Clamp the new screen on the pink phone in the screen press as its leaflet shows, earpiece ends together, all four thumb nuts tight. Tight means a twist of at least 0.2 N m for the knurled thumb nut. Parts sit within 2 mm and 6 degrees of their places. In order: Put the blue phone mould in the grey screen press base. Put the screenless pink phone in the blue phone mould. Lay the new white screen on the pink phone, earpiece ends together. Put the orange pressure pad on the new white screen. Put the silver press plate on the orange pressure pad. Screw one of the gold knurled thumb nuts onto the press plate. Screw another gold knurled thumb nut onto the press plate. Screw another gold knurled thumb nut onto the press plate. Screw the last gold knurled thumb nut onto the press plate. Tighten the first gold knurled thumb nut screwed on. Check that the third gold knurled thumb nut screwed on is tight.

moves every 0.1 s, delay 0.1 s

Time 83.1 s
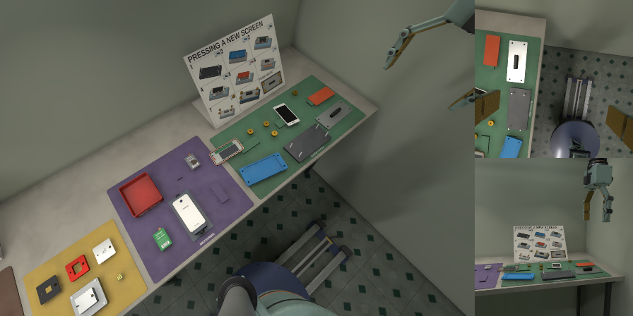C563 R621604358500600500561500421176e576454270

hold
B496500502
B485500505
B470500510
B457500515
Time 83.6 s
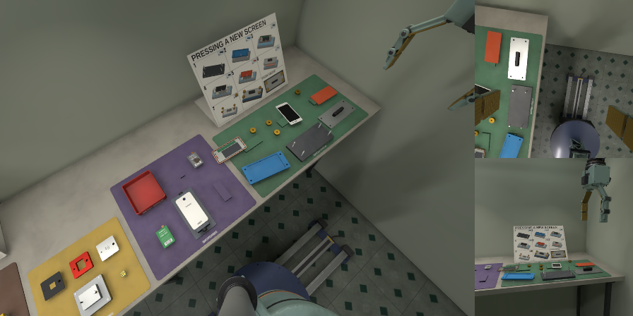C563 R620604358499600500561500421176e578454271

B449500518
B445501519
B446502519
B452503517
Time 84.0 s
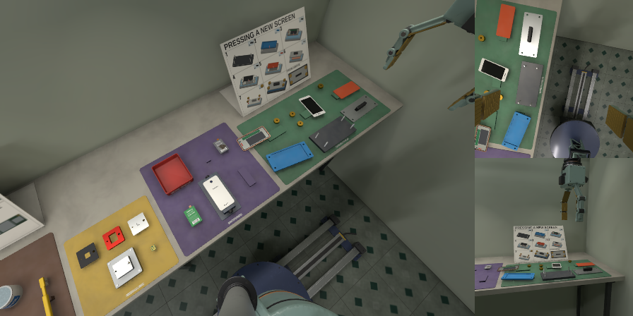C563 R621604358500600500561500421176e579454272

B463503514
B476502509
B490501504
hold
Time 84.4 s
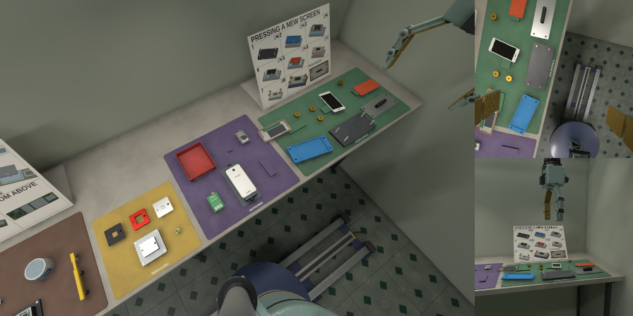C562 R621604358501600500561500421176e577454271

hold
hold
hold
hold
R495506500500501500495
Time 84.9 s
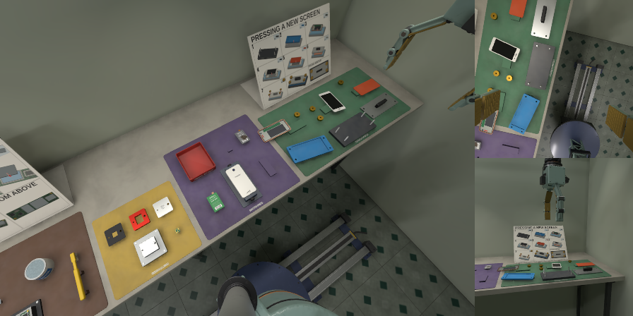C563 R621604358500600500561500421176e576454270

R488513499500502500484
R479524499500504500500
R473531498500505500472
R468537498500505500500
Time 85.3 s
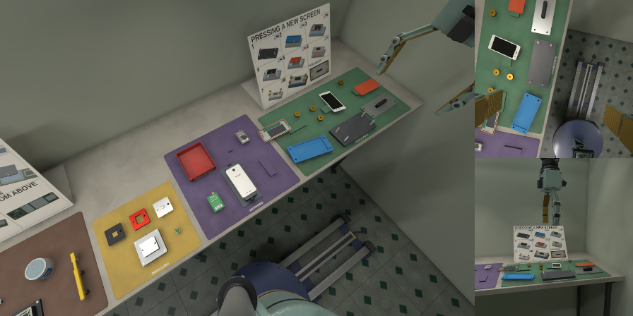C562 R616610358500600500559500419163e575455272

R466539497500506500485
R465540497501506500500
R465539498501506500483
R465539497501506501500
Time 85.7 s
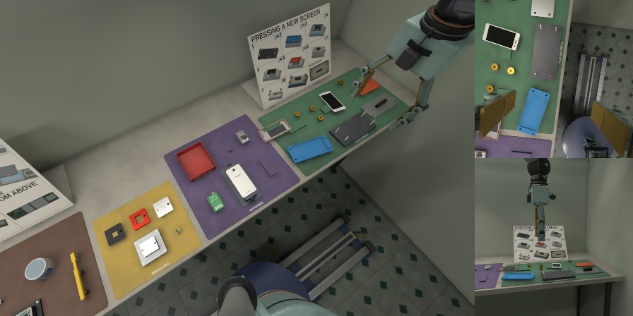C563 R601626357501600499551499414134e571458280

R465540498500506501482
R465540497500506501500
R465540498501506501483
R466540497501506501500
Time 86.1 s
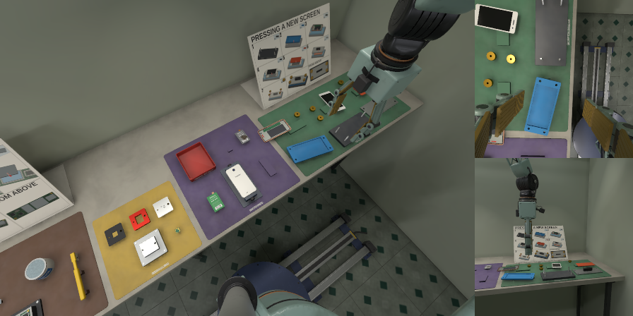C563 R586644356501600499543498410108e566463290

R468541497501506501491
R475543498501505501500
R483541499
R492533500501501502500
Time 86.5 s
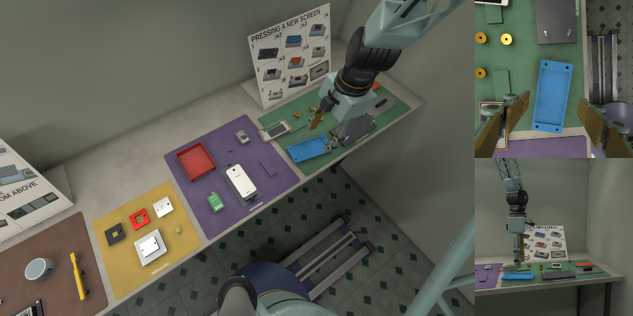C563 R573662355502600499534499406090e561472303

R497522499
R500510499
hold
hold
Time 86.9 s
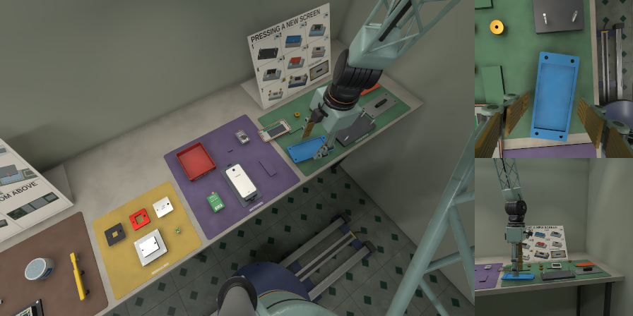C563 R571673355500600500534500406090e562479311

hold
hold
hold
hold
R501500500
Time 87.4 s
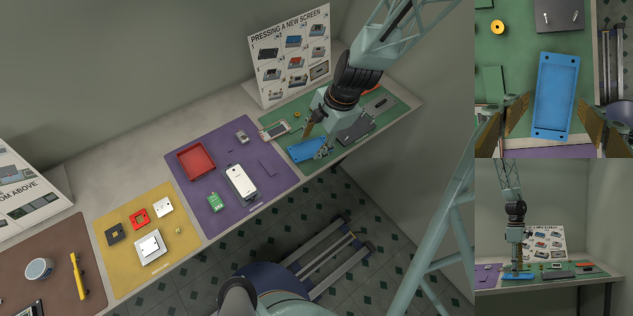C563 R571673355500600500534500406090e562479311

hold
hold
hold
R500505500
R501510501
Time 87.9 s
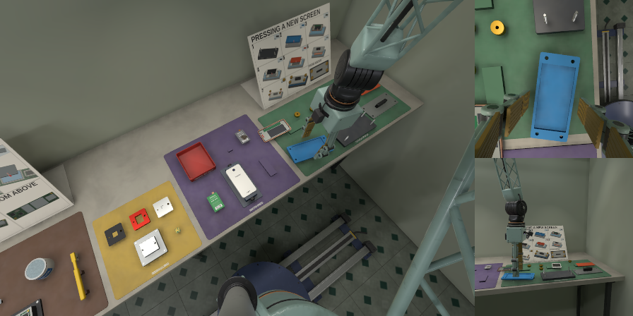C563 R571673355500600500534500406090e562479311

R502512501
R502510500
R501506499
hold
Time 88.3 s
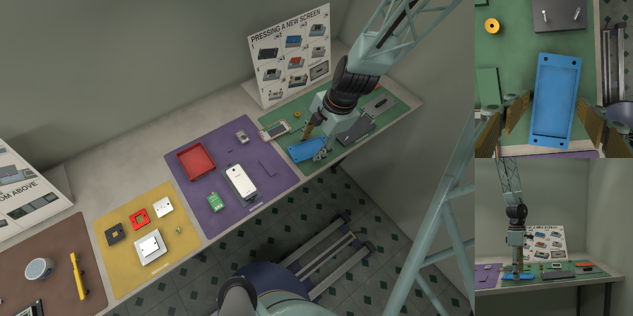C563 R572677355500600500534500406090e563482314

hold
R500500500500500500478
hold
hold
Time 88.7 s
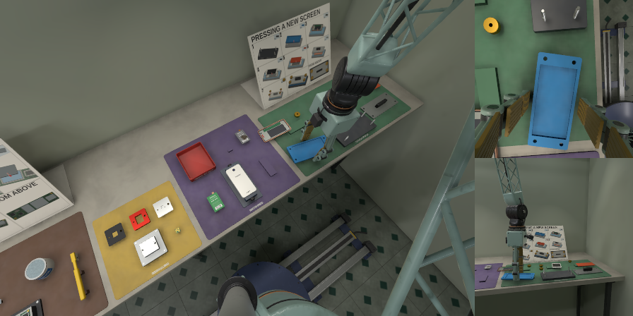C563 R572678355500600500534500406086e564483314

hold
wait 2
R500499500
R500493500500500500490
R500485501
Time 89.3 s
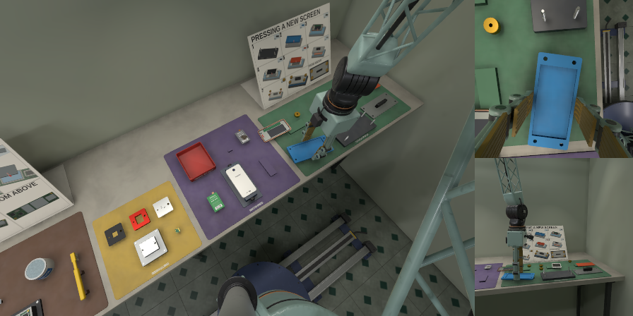C563 R572677355500600500534500406075e564482314

R502473502500499500500
R506466504
R519470512499498500500
R532482522499496500500
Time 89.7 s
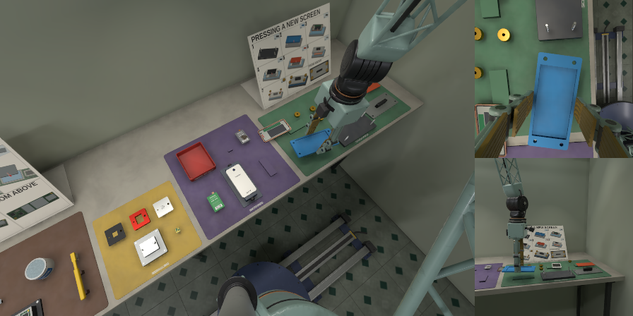C562 R574665356500600501535501406075e563475307

R540495528499495500500
R541502528500495500500
R541505528501495499500
R542505529502494498500
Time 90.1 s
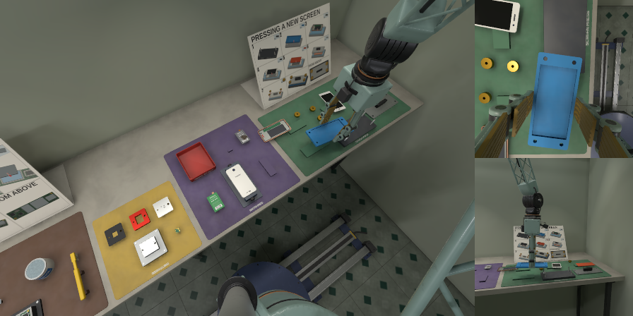C563 R590663367498600498542499409075e572478307

R542504528502494498500
R542504528502495498500
R539504526501496498500
R534504524501496498500
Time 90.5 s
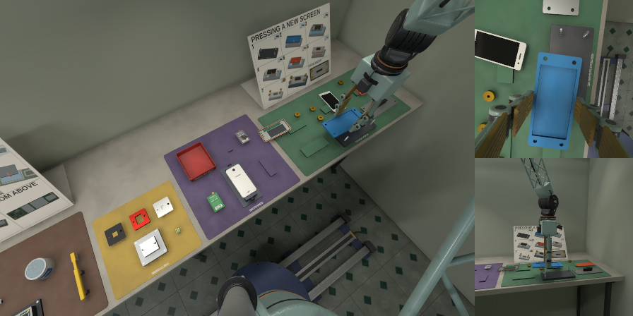C563 R608664379499600499549500413075e582486312

R526503517502496498500
R518502511
R508501505502499499500
R502501502
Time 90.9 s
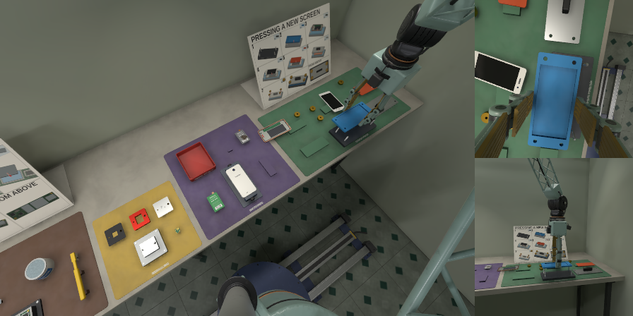C562 R618665386499600500553500415075e588492315

hold
hold
R501496498
R502493495
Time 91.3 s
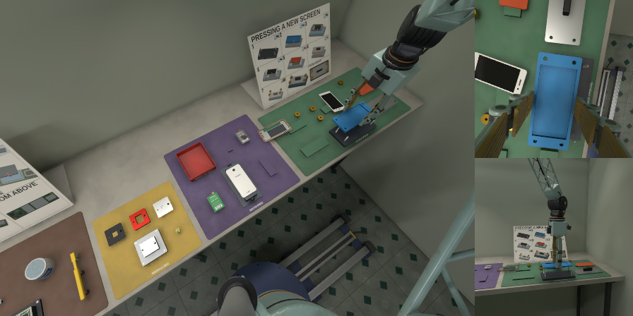C563 R618665386500600500553500415075e588491315

R503497493
R504505493
R503507495
hold
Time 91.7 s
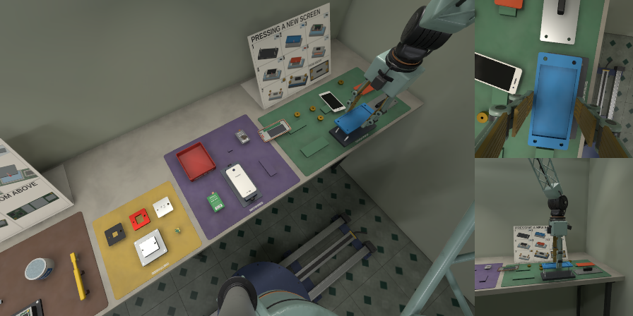C563 R619665383500600500553500415075e589490313

hold
hold
R504500494
R508502487
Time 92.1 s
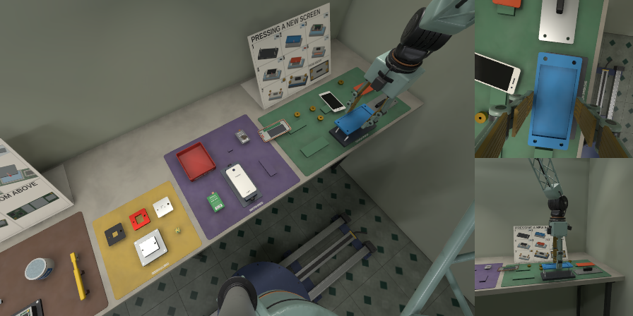C563 R620666383500600500553500415075e590491313

R509504485
R507505488
R505506493
R502506498
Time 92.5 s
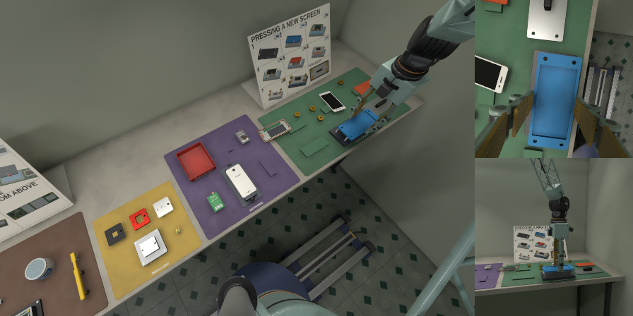C563 R623668378500600501553501415075e592490311

R500505500
hold
hold
R499499500
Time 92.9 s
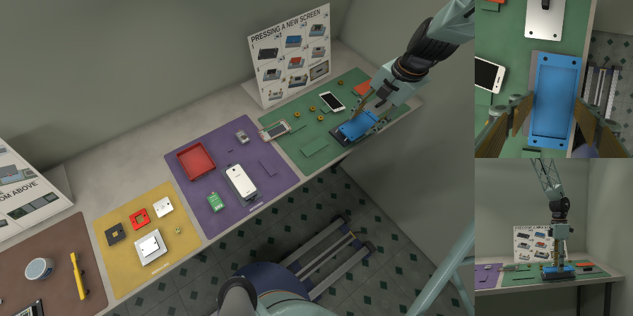C562 R623668377500600500553500415075e593490312

R499494501
R495491507
R491492514
R491497515
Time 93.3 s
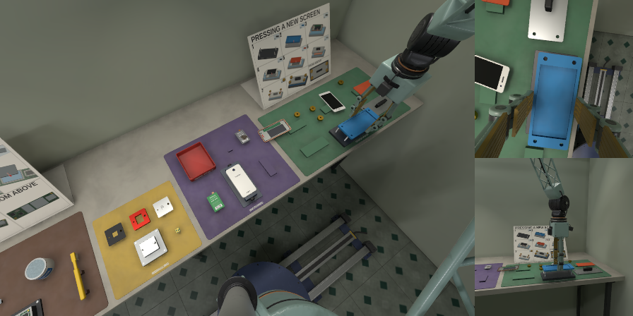C562 R622666379500600501553501415075e592489311

R493500511
R496501506
hold
hold
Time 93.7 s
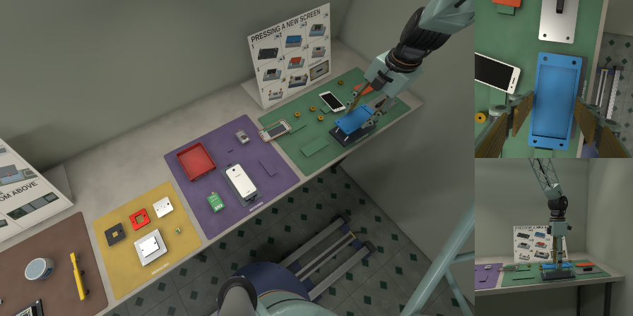C563 R619666383500600500553500415075e589491314

hold
R504501494
R508502487
R510503486
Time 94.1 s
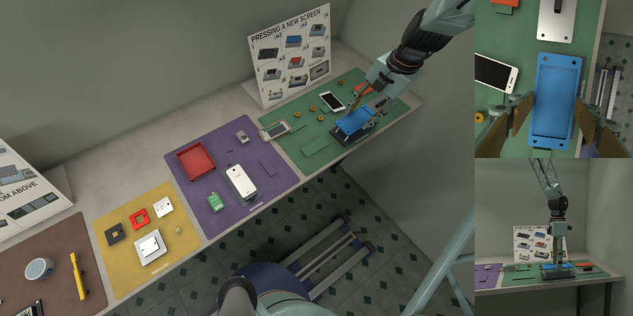C563 R621666381500600500553500415075e590490313

R508505488
R505507493
R502507497
hold
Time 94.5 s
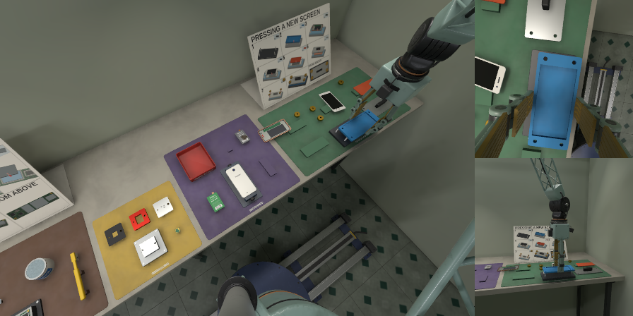C563 R623668377499600501553501415075e593490311

hold
R499499500
R499494501
R495491507
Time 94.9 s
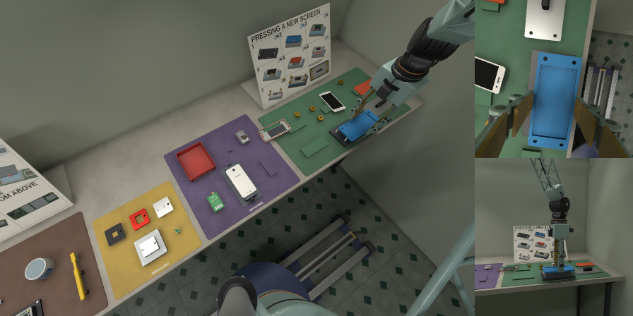C563 R623668377500600500553500415075e593490311

R491492514
R491497515
R493500511
R496501506
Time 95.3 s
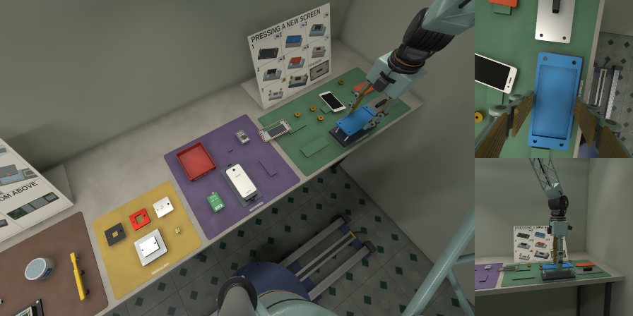C563 R620665382500600499553499415075e590490313

hold
hold
hold
R504501494
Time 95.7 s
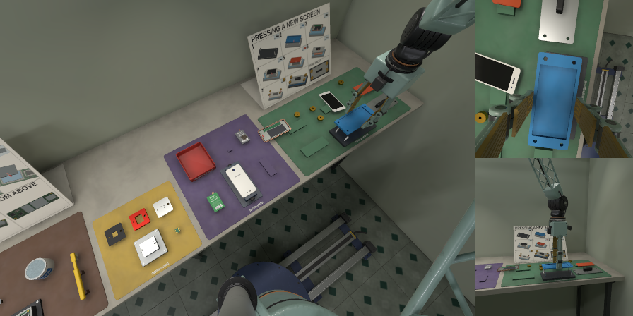C563 R619666383500600500553500415075e590490313

R508502487
R510504485
R508505488
R505506494
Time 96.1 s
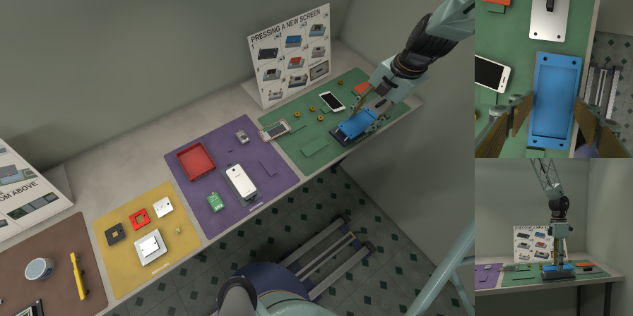C563 R623667378500600501553501415075e592490312

R501506498
R500504500
hold
hold
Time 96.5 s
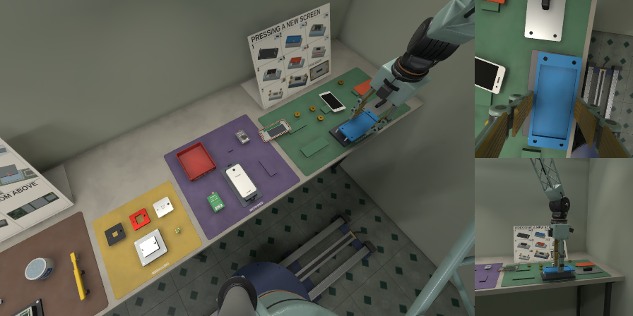C562 R623668377500600500553500415075e593490312

R499498500
R499494501
R495491507
R492493513
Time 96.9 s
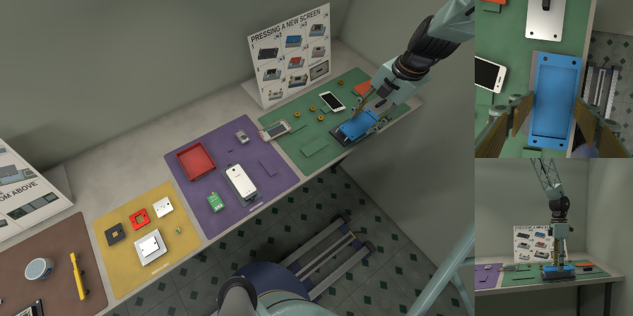C563 R623667378500600500553500415075e593490311

R491497515
R493500511
R496501506
hold
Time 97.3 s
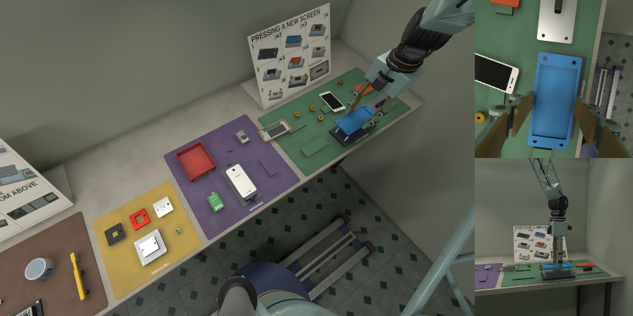C563 R620665383500600500553500415075e590490313

R500500500
hold
R501500499
R504501494
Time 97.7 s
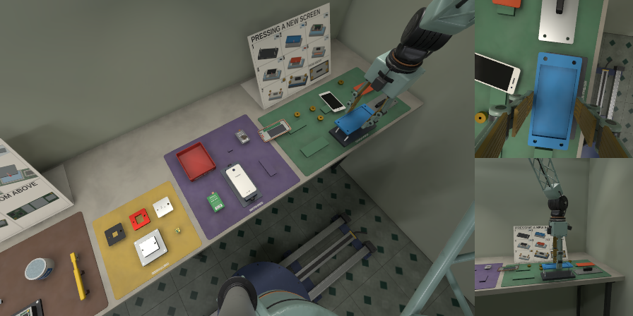C563 R620666383500600500553500415075e590490313

R507502488
R509503486
R508505488
R505507493
